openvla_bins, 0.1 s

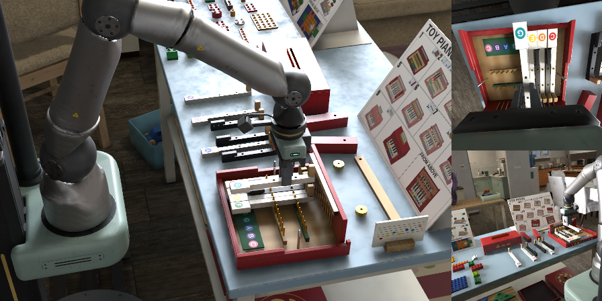R 124 55 1454, 1 78 63, -18 -62 76, 11. Base. Camera 1059, -1 -78 -63

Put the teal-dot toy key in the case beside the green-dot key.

129 133 127 128 128 128 0 128 128 128
